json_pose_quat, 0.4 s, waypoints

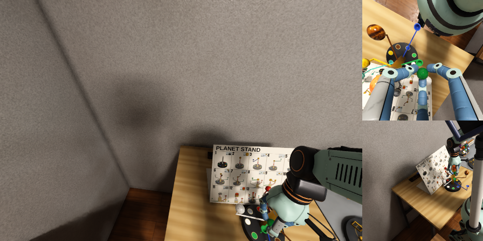R 220 -41 232, -16 5 -99, 8 100 4, 21, tips 0 -19 146, 16 9 146, -15 9 146. Base. Camera 57 221 733, 79 10 -61, 12 -99 0
{"arm": {"position": [0.220, -0.041, 0.232], "rotation": [0.082, -0.038, -0.996, -0.021], "gripper": 0.021, "thumb": [0.000, -0.019, 0.146], "index": [0.016, 0.009, 0.146], "middle": [-0.015, 0.009, 0.146]}, "base": [0.000, 0.000, 0.000]}

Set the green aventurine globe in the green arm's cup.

{"arm": {"position": [0.219, -0.045, 0.200], "gripper": 0.005, "thumb": [0.000, -0.015, 0.145], "index": [0.014, 0.007, 0.145], "middle": [-0.012, 0.006, 0.145]}}
